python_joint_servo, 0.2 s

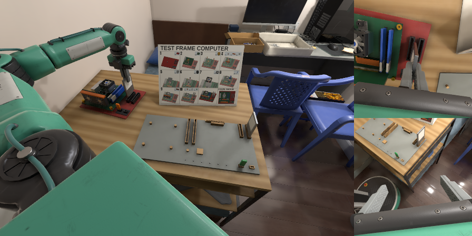R joints 133 72 -124 119 -50 54 137, 502 -244 287, 18 66 -73, 97 -22 4, 110. L joints 92 90 -91 90 90 -91 22, 462 671 141, 0 -1 -100, 38 -92 1, 6. Torso joints 602. Base. Head 40 47. Camera 114 53 573, 52 44 -73, 64 -77 0
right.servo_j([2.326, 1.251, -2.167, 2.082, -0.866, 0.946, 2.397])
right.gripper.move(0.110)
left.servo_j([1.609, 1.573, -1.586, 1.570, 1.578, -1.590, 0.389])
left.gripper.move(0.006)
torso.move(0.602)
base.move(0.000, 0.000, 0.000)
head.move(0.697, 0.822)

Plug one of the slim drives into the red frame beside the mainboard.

left.servo_j([1.588, 1.573, -1.594, 1.547, 1.570, -1.561, 0.364])
left.gripper.move(0.000)
